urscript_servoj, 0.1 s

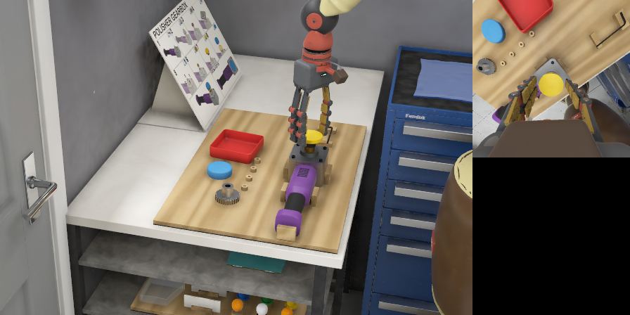R joints 11 3 31 104 0 42 30, 504 -87 133, 0 0 -100, -65 -76 0, 66. Torso joints 257. Base. Camera 385 1549 943, 15 -87 -48, -98 -19 2
servoj([0.1842, 0.0588, 0.5354, 1.8200, 0.0008, 0.7281, 0.5280])
rq_move(128)
set_torso([0.257])
set_base([0.000, 0.000, 0.0000])

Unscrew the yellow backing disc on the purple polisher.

servoj([0.1831, 0.0567, 0.5369, 1.8211, -0.0013, 0.7252, 1.0543])
